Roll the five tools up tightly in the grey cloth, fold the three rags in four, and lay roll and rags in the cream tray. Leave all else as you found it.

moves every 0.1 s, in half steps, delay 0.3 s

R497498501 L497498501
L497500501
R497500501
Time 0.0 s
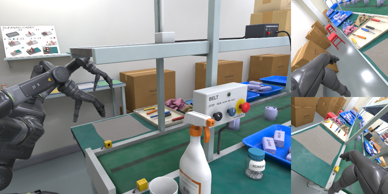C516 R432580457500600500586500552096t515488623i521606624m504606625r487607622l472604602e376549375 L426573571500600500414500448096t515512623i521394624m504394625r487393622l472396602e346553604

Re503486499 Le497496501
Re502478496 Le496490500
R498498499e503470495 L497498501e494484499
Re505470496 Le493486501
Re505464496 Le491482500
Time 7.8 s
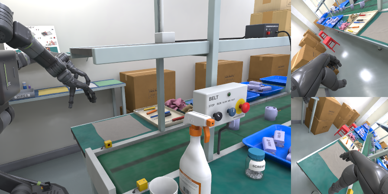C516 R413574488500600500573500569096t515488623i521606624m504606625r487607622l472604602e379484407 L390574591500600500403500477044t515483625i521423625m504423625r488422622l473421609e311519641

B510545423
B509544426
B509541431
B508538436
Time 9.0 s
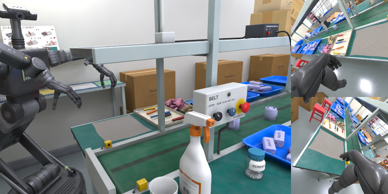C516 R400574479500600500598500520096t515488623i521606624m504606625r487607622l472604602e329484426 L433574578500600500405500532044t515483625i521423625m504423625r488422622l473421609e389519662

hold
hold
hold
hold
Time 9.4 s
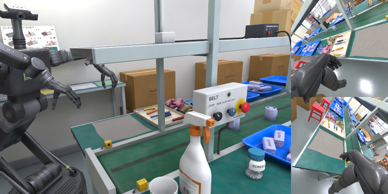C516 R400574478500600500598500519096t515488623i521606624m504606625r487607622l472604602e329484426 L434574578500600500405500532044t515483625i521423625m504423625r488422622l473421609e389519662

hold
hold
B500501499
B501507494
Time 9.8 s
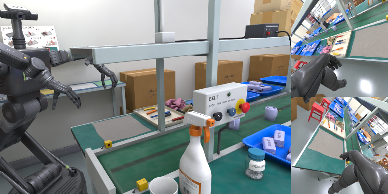C516 R400574479500600500598500519096t515488623i521606624m504606625r487607622l472604602e329484426 L434574578500600500405500532044t515483625i521423625m504423625r488422622l473421609e389519662

B503515486
B505524477
B507532470
B509539464
B510546458
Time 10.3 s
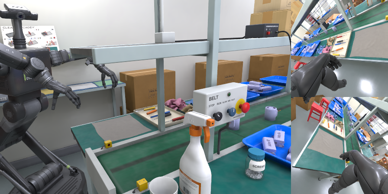C516 R399574479500600500599500517096t515488623i521606624m504606625r487607622l472604602e327484431 L436573577500600500406500535044t515483625i521423625m504423625r488422622l473421609e396519664

B511550453
B513555448
B514559443
B515563440
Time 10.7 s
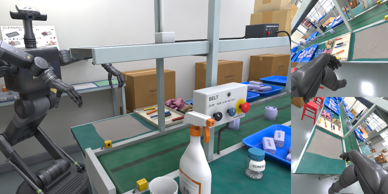C516 R401574486500600500600500505096t515488623i521606624m504606625r487607622l472604602e323484446 L449574579500600500411500545044t515483625i521423625m504423625r488422622l473421609e421519670

B516564440
B516564440
B515563440
B515562440
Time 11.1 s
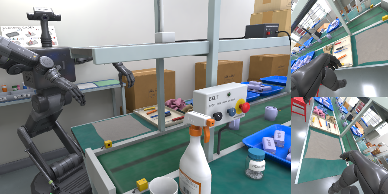C516 R404574494500600500599500488096t515488623i521606624m504606625r487607622l472604602e320484469 L467574577500600500420500560044t515483625i521423625m504423625r488422622l473421609e456519671

B514560443
B513556447
B512551453
B511545458
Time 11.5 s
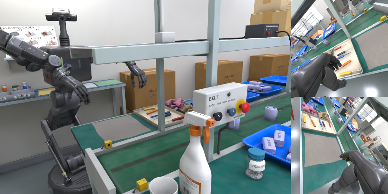C516 R409574501500600500595500470096t515488623i521606624m504606625r487607622l472604602e322484492 L486574572500600500432500574044t515483625i521423625m504423625r488422622l473421609e492519667

B509539463
B507531470
B505524477
B503516485
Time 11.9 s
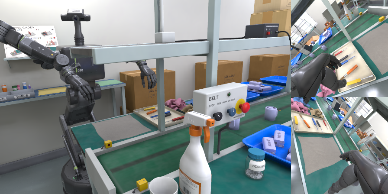C516 R414574507500600500590500457096t515488623i521606624m504606625r487607622l472604602e326484508 L501574566500600500443500582044t515483625i521423625m504423625r488422622l473421609e517519659

B501508493
hold
hold
hold
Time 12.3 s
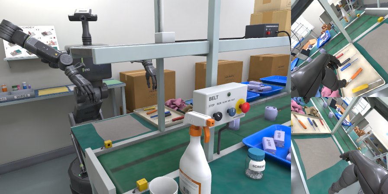C516 R416574508500600500587500451096t515488623i521606624m504606625r487607622l472604602e328484514 L506574562500600500449500586044t515483625i521423625m504423625r488422622l473421609e527519655

hold
hold
hold
hold
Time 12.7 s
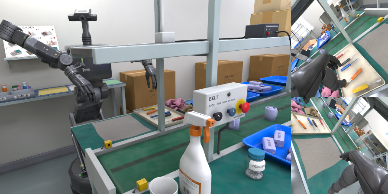C516 R416574508500600500587500452096t515488623i521606624m504606625r487607622l472604602e328484514 L506574562500600500449500586044t515483625i521423625m504423625r488422622l473421609e526519656

hold
L497512496500496500500t500497500i500503500m500503501r500504500l500503500
L496530494500494500500t500494499i500502500m500501500
L497552489500488500500t501487497i500506499m500503499l500503500
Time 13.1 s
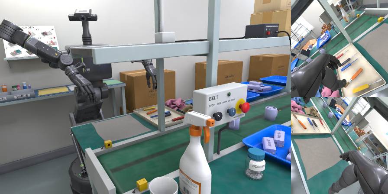C516 R416574508500600500587500452096t515488623i521606624m504606625r487607622l472604602e328484514 L506574562500600500449500586044t515483625i521423625m504423625r488422622l473421609e526519656

L496566487500486500500t500498500i500501500m500501500
L496574487500484500500t500503500m500502500
L496574487500484500500t499506501
L494574486498482499500e504520448
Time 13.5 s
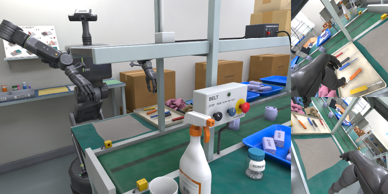C516 R416574508500600500587500452096t515488623i521606624m504606625r487607622l472604602e328484514 L506583560500600500443500582032t516474623i521428625m504426625r488426622l473424609e527521650

L494572486498484499500
L495560488501486498500
L497542492501490498500
L497522496
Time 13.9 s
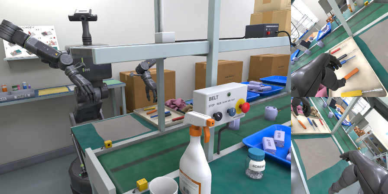C516 R416574508500600500587500452096t515488623i521606624m504606625r487607622l472604602e328484514 L505599557500600500434500575037t515479624i521427625m504427625r488426622l473424609e528526640

hold
L499498502
hold
hold
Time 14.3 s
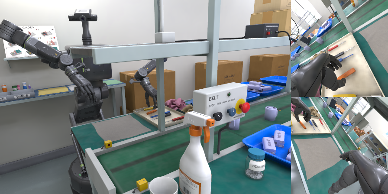C516 R416574508500600500587500452096t515488623i521606624m504606625r487607622l472604602e328484514 L505605556500600500430500572037t515479624i521427625m504427625r488426622l473424609e528529636

L500502500
L500510500
L499518502
L499524502
L497526501
L497526501
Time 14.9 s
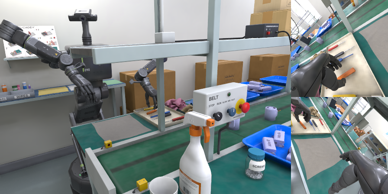C516 R416574508500600500587500452096t515488623i521606624m504606625r487607622l472604602e328484514 L505606556501600500430500572037t515479624i521427625m504427625r488426622l473424609e528530636

L497522501
L499516502
hold
hold
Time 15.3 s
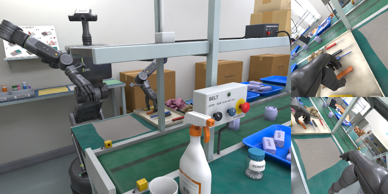C516 R416574508500600500587500452096t515488623i521606624m504606625r487607622l472604602e328484514 L505612556501600500430500572037t515479624i521427625m504427625r488426622l473424609e528532634

L499500502
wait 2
Lt500496500i500505500m500504500r500505500l500505500
hold
Lt500496500m500504500r500505500l500505500
Lt500497500i500505500m500504500r500505500l500505500
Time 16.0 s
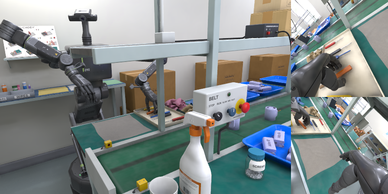C516 R416574508500600500587500452096t515488623i521606624m504606625r487607622l472604602e328484514 L505613556501600500430500572037t515479624i521427625m504427625r488426622l472424609e528533634

Lt500497500i500505500m500504500r500505500l500505500
Lt500496500i500505500m500504500r500505500l500505500
Lt500496500i500506500m500504500r500505500l500505500
Lt500496500i500506500m500504500r500505500l500505500
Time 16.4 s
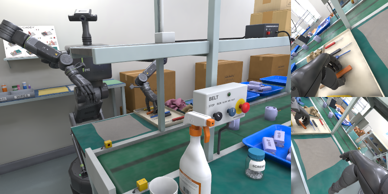C516 R416574508500600500587500452096t515488623i521606624m504606625r487607622l472604602e328484514 L505613556501600500430501572028t515475624i521432626m504432625r488433622l472431609e528533634

L499502502t500496500i500506499m500504500r500505500l500506500
Lt500496500i500507499m500504500r500505500l500506500
Lt500496500i500506500m500505500r500505500l500506500
Lt500501500i500499500m500505500r500503500l500506500
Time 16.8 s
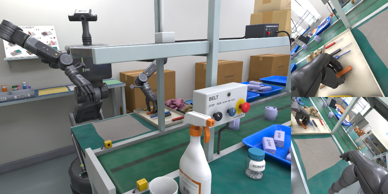C516 R416574508500600500587500452096t515488623i521606624m504606625r487607622l472604602e328484514 L505613556501600500430501572018t515471624i521438626m504437625r488440622l472438609e528533634

Li500499500m500505500r500500499
Lt500494499i500504499m500500499r500502499l501502500
Lt501488497i500508498m500500499
Lt501481495i499511497m500502498
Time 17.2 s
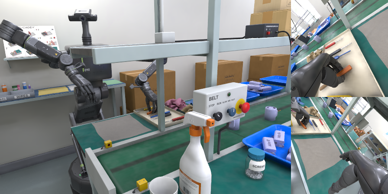C516 R416574508500600500587500452096t515488623i521606624m504606625r487607622l472604602e328484514 L505613556501600500430501572014t515471625i521441626m504442626r488444622l472445609e528533634

Lt501481494i499511496m500504498r500502499
Lr500503499
hold
hold
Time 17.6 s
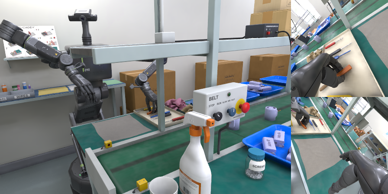C516 R416574508500600500587500452096t515488623i521606624m504606625r487607622l472604602e328484514 L505613556501600500430501572012t515469624i521442626m504442625r487444622l473446609e528533634

L499490502
L497476501
L495456497500502500500e504474506
L491444495
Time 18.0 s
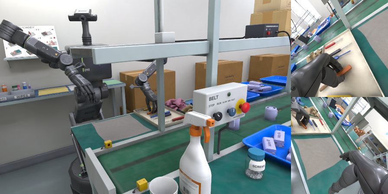C516 R416574508500600500587500452096t515488623i521606624m504606625r487607622l472604602e328484514 L505613556501600500430501572012t515469624i521442626m504442625r487444622l473446609e528533634

L485444490500504500500
L473454482498506499500
L452470467495508497500
L431486454494510495500
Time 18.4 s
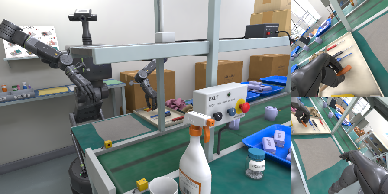C516 R416574508500600500587500452096t515488623i521606624m504606625r487607622l472604602e328484514 L504605555500600500431500572012t515469624i521442626m504442625r487444622l473446609e528528635

L422496447494510495500e483508406
L419500443492510494500e478510403
L419500443491510495500e471514407
L415500446491512495500e464516408
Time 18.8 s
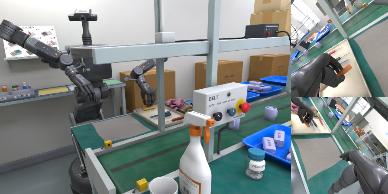C516 R416574508500600500587500452096t515488623i521606624m504606625r487607622l472604602e328484514 L494600548503600497436504576012t515469624i521442626m504442625r487444622l473446609e526529622

L417500447492512494500
L418500445492512494500
L418500445491512495500e450518418
L420500446491510495500e447514424
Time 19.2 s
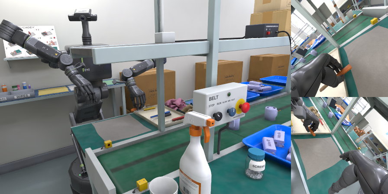C516 R416574508500600500587500452096t515488623i521606624m504606625r487607622l472604602e328484514 L478600536506599491442511581012t515469624i521442626m504442625r487444622l473446609e520532603

L421504448491510495500t500483495i500512496r501504499e444516429
L430510453492510494500e446520439
L449520467
L470530480496504498500
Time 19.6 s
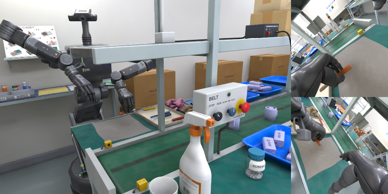C516 R416574508500600500587500452096t515488623i521606624m504606625r487607622l472604602e328483514 L462601524509598485448517584012t515469624i521442626m504442625r487444622l473446609e509535588

L486538493
L493542496
L496536500
L497526501e491512495
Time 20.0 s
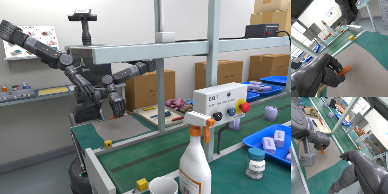C516 R416574508500600500587500452096t515488623i521606624m504606625r487607622l472604602e328484514 L452606517511598482453521585012t515469625i522442626m504442625r488445622l473446609e503540581

L497512501
L499504502
hold
Lt500482494i499511496m501503499r501504498
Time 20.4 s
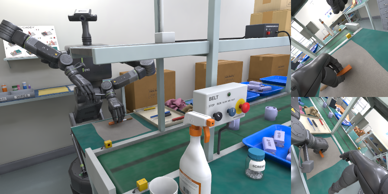C516 R416574508500600500587500452096t515488623i521606624m504606625r487607622l472604602e328484514 L451613516511598482453521585012t515469625i522442626m504442625r488445622l473446609e501544581

Lt502481494m501505499r500503499l500501500
hold
hold
L503498504
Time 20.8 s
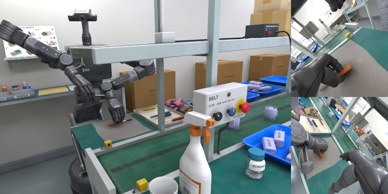C516 R416574508500600500587500452096t515488623i521606624m504606625r487607622l472604602e328484514 L451613516511598481453521585012t515469625i522442626m504443625r488445622l473446609e501544581

hold
hold
hold
L501500503500512500500
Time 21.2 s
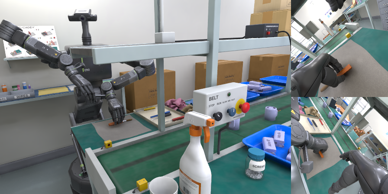C516 R416574508500600500587500452096t515488623i521606624m504606625r487607622l472604602e328484514 L451613517511598481453521585011t516469625i522442626m504443625r487445622l473447609e501544581

L501502503500522500500
L503502504500518500500
hold
hold
Lt500481494i499512496
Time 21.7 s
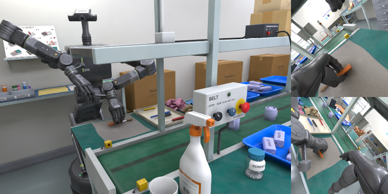C516 R416574508500600500587500452096t515488623i521606624m504606625r487607622l472604602e328484514 L451613517509598481461521589011t517469624i522442626m504443625r487446622l473447609e503543583

Lt499486496i499507497m500501498r500499500l499496500
Lt499497499i499498499m500495500r500492500l499491500
Lt498504500i500492499m500491500r499486501l500488500
Lt498506500i500492499m500491500r500490500l500488500
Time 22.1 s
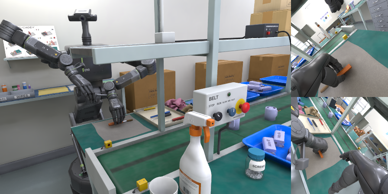C516 R416574508500600500587500452096t515488623i521606624m504606625r487607622l472604602e328484514 L451613517508598481462521590011t517469624i522441626m504443625r487445622l473447609e504543583

Lt498507500i500493500r501494500
Lt498507500i500497500r501498499l500495500
Lt498507500i499500500
Lt498507501i500501500
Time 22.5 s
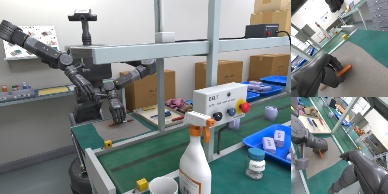C516 R416574508500600500587500452096t515488623i521606624m504606625r487607622l472604602e328484514 L451613517508598481462521590022t516470624i521433625m504433625r487433622l472433609e504543583

Lm500501500
hold
Lt498506501
Lt499506502
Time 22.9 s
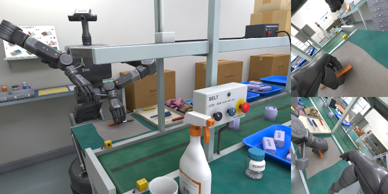C516 R416574508500600500587500452096t515488623i521606624m504606625r487607622l472604602e328484514 L452613517508598480462521590025t515473623i521432625m504432625r488432621l472431609e504543583

hold
L500496504502500501500t499510501i500497500m500496500r500497500l500496500
L500486504504498502500t499511501
L502470505505498503500t499510500
L503452504505496503500t500501500r500499500e507466499
L509446509507496504500t501496499e512458504
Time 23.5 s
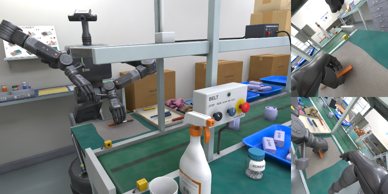C516 R416574508500600500587500452096t515488623i521606624m504606625r487607622l472604602e328484514 L451613517508598481462520590031t515477625i521431625m504431625r488430621l472429610e504542583

L515452519510496503500t501494499
L530466533510496503500t501496500
L547480549511498505500
L560490562511498505500e554478566
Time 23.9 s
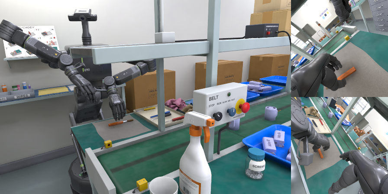C516 R416574508500600500588500452096t515488623i521606624m504606625r487607622l472604602e328484514 L452604518506599486459515590036t514480624i521430625m504429625r488429621l472427609e506535584

L564494568512498506500e553478572
L564496568512498506500e550478577
L564496568512498506500e545482584
L564496568511498505500e540480588
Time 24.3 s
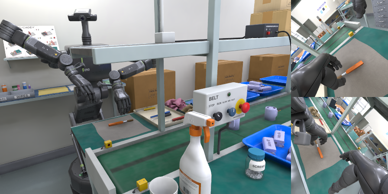C516 R416574508500600500587500452096t515488623i521606624m504606625r487607622l472604602e328484514 L462601528503600493457507590033t515478625i521430625m504429625r488429621l472427609e516531596

L564496568512498506500
L564496568512498506500
L564496568513498505500
L562498568513498505500
